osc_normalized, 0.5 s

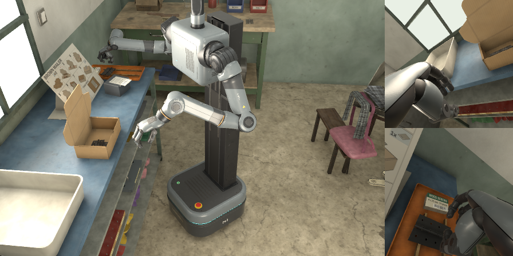R 269 -743 920, 0 0 -100, 49 -87 0, 11, tips 17 27 107, 26 65 109, 6 44 75, -13 40 66. L 490 228 1016, 20 -5 -98, -94 25 -21, 29, tips 16 -24 124, 26 -69 124, 6 -70 124, -15 -70 121. Base. Camera 951 1326 1981, -43 -67 -61, -83 56 -2

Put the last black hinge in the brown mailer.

[0.002, -0.005, -0.242, 0.000, 0.000, 0.000, 0.76, 0.000, 0.000, 0.000, 0.000, 0.000, 0.000, 0.000, 0.000, 0.000, 0.000, 0.000, 0.000, 0.000, 0.000, 0.000, 0.000, 0.000, 0.000, 0.38, 0.000, 0.000, 0.000, 0.000, 0.000, 0.000, 0.000, 0.000, 0.000, 0.000, 0.000, 0.000, 0.000, 0.000, 0.000]
